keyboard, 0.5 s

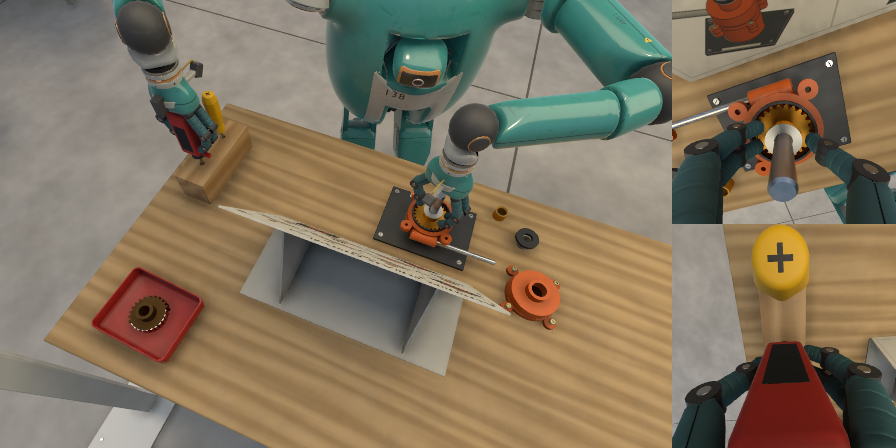R -273 582 527, 0 100 -1, 93 -1 -38, 36, tips 0 -25 145, 12 27 147, -12 27 146. L 221 651 411, 0 100 0, -74 0 68, 45, tips 0 32 145, 12 -29 147, -12 -30 147. Base. Camera 727, 3 87 50, 100 -3 0

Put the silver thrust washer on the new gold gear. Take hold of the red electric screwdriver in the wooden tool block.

R> x15 L> r48 z4 thumb 0 -2 0 index 0 2 0 middle 0 2 0
